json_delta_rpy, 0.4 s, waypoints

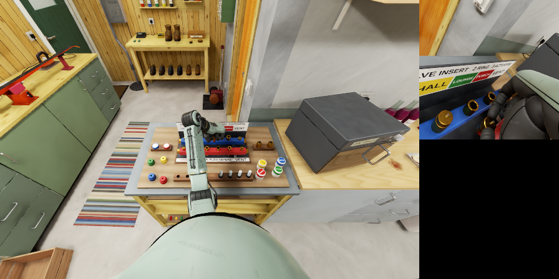R 688 51 1013, 2 -5 -100, 60 -80 5, 7, tips 22 37 128, 25 73 131, 8 54 76, -13 52 68. Base. Head 7 49. Camera 108 10 1680, 65 8 -75, 12 -99 0

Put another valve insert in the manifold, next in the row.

{"arm": {"position": {"x": 48.3, "y": -16.2, "z": -4.0}, "rotation": {"roll": -0.3, "pitch": -1.0, "yaw": -1.4}, "grip": 0.00, "thumb": {"thumb_x": 1.1, "thumb_y": 8.3, "thumb_z": -3.4}, "index": {"index_x": 0.9, "index_y": -8.3, "index_z": -4.0}, "middle": {"middle_x": 0.0, "middle_y": 0.0, "middle_z": -0.1}, "ring": {"ring_x": 0.0, "ring_y": -0.6, "ring_z": -0.1}}, "base": {"forward": 0.0, "left": 0.0, "turn_left": 0.1}, "head": {"pan": -0.1, "tilt": 0.0}}
